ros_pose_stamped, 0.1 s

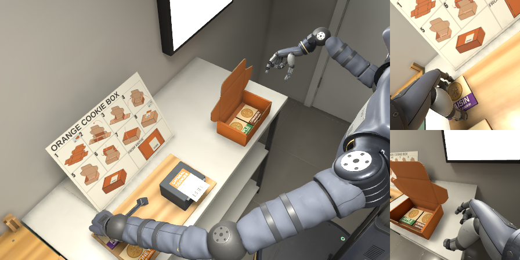R 467 -348 973, -1 65 -76, 100 1 0, 47, tips 15 4 124, 15 89 125, 6 44 74, -10 40 66, -21 39 60. L 648 514 872, 0 0 -100, -99 11 0, 55, tips 15 1 125, 15 -95 126, 6 -44 65, -10 -41 57, -21 -40 53. Base. Camera 156 757 1962, 35 -53 -78, -85 -53 -2
right_pose: {position: {x: 0.4673, y: -0.3478, z: 0.9733}, orientation: {x: -0.659, y: -0.669, z: -0.243, w: 0.245}}
right_gripper: {position: 0.0474}
right_thumb: {thumb_x: 0.0149, thumb_y: 0.0040, thumb_z: 0.1243}
right_index: {index_x: 0.0151, index_y: 0.0891, index_z: 0.1254}
right_middle: {middle_x: 0.0062, middle_y: 0.0437, middle_z: 0.0741}
right_ring: {ring_x: -0.0098, ring_y: 0.0399, ring_z: 0.0664}
right_little: {little_x: -0.0215, little_y: 0.0393, little_z: 0.0600}
left_pose: {position: {x: 0.6480, y: 0.5143, z: 0.8719}, orientation: {x: 0.667, y: -0.745, z: -0.002, w: 0.001}}
left_gripper: {position: 0.0548}
left_thumb: {thumb_x: 0.0148, thumb_y: 0.0006, thumb_z: 0.1253}
left_index: {index_x: 0.0150, index_y: -0.0946, index_z: 0.1260}
left_middle: {middle_x: 0.0062, middle_y: -0.0437, middle_z: 0.0646}
left_ring: {ring_x: -0.0096, ring_y: -0.0405, ring_z: 0.0575}
left_little: {little_x: -0.0214, little_y: -0.0402, little_z: 0.0528}
base: {forward: 0.0000, left: 0.0000, turn_left: 0.000}

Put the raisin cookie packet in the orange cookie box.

right_pose: {position: {x: 0.4673, y: -0.3480, z: 0.9733}, orientation: {x: -0.659, y: -0.669, z: -0.243, w: 0.245}}
right_gripper: {position: 0.0470}
right_thumb: {thumb_x: 0.0146, thumb_y: 0.0039, thumb_z: 0.1241}
right_index: {index_x: 0.0150, index_y: 0.0896, index_z: 0.1252}
right_middle: {middle_x: 0.0062, middle_y: 0.0437, middle_z: 0.0734}
right_ring: {ring_x: -0.0097, ring_y: 0.0400, ring_z: 0.0660}
right_little: {little_x: -0.0213, little_y: 0.0393, little_z: 0.0601}
left_pose: {position: {x: 0.6481, y: 0.5143, z: 0.8937}, orientation: {x: 0.667, y: -0.745, z: -0.002, w: 0.001}}
left_gripper: {position: 0.0400}
left_thumb: {thumb_x: 0.0148, thumb_y: -0.0050, thumb_z: 0.1257}
left_index: {index_x: 0.0147, index_y: -0.0878, index_z: 0.1269}
left_middle: {middle_x: 0.0062, middle_y: -0.0447, middle_z: 0.0626}
left_ring: {ring_x: -0.0106, ring_y: -0.0415, ring_z: 0.0565}
left_little: {little_x: -0.0214, little_y: -0.0412, little_z: 0.0508}
